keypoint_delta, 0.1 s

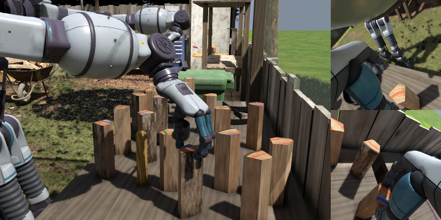R 62 308 801, 0 100 0, 63 0 -78, 59, tips 21 18 153, 29 97 155, 5 97 154. L -10 226 1788, 1 100 0, 77 0 63, 91, tips 22 -2 153, 30 -113 154, 6 -114 154. Base. Camera 1344, 0 26 97, 100 1 0

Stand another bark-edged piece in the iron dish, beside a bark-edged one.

R499505500505500495495500507t500504500i500495500m500495500 L499501501504500502497500496t500500500m500500500 B500500500
